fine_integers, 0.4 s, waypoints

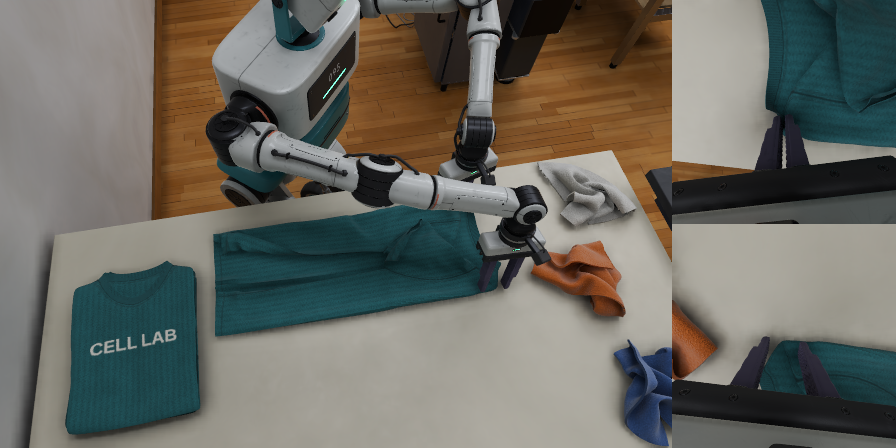R 654 -141 817, 11 -25 -96, -78 -62 7, 46. L 494 21 817, 8 -5 -100, -59 -81 -1, 6. Base. Camera 538 -649 1871, -24 39 -89, 87 50 -2
65355,-14086,81679,26612,-12662,3168,4608,49360,2137,81699,29644,-9605,1356,594,0,0,0

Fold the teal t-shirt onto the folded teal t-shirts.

65209,-14352,81167,26625,-12650,3143,3604,49302,2128,81294,29539,-9823,1262,706,0,-3,4
